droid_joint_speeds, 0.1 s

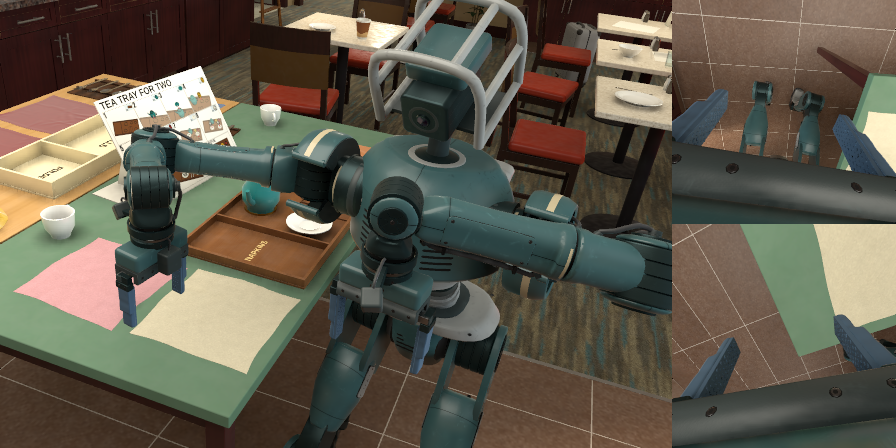R joints 98 61 -81 107 -83 105 -43, 428 -297 175, 0 -3 -100, -100 0 0, 98. L joints 120 29 -94 99 -62 96 -109, 408 84 259, 0 0 -100, 0 -100 0, 110. Torso joints 331. Base. Camera 1023 321 810, -78 -40 -49, -49 87 8

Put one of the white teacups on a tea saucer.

[-0.01, 0.55, 0.04, 0.18, -0.11, 0.15, -0.37, 0.11, 0.00, 0.00, 0.00, 0.00, 0.00, 0.00, 0.00, 0.00, 0.000, 0.000, 0.000, 0.00]
